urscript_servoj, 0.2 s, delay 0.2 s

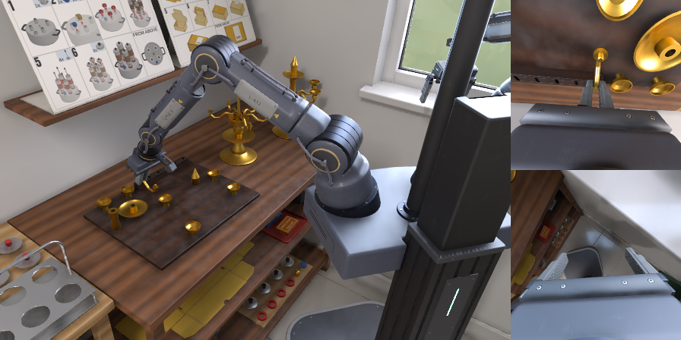R joints -9 -17 -5 130 -30 56 26, 307 -271 304, 25 -5 -97, -17 -99 0, 110. L joints 46 46 -12 78 9 18 -24, 434 660 52, 32 26 -91, -62 78 0, 11. Torso joints 540. Base. Camera -704 604 799, 81 -23 -54, -25 -97 3
servoj([-0.1632, -0.2915, -0.0931, 2.2752, -0.5268, 0.9734, 0.4586]) # right
rq_move(0) # right
servoj([0.7998, 0.8017, -0.2086, 1.3546, 0.1626, 0.3089, -0.4203]) # left
rq_move(229) # left
set_torso([0.540])
set_base([0.000, 0.000, 0.0000])

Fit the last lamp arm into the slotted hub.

servoj([0.7657, 0.7254, -0.2246, 1.3830, 0.1451, 0.3667, -0.4172]) # left
rq_move(255) # left
set_base([0.000, 0.000, 0.0001])
